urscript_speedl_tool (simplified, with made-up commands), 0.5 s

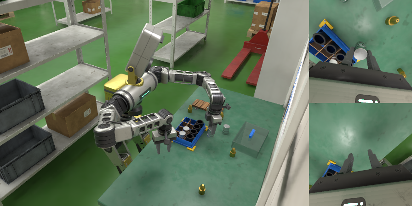R 54 917 916, 0 100 0, -94 0 -33, 44. L 330 934 1097, 1 100 0, 15 0 -99, 37. Base. Camera 1059, 1 57 82, 100 -1 0

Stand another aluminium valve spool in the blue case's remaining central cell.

right: speedl(in_tool([0.000, 0.000, 0.000, 0.00, 0.00, 0.00]), a=5)
right: rq_move(153)
left: speedl(in_tool([-0.108, -0.186, 0.000, 0.00, 0.00, 0.00]), a=5)
left: rq_move(255)
set_base([0.000, 0.000, 0.000])
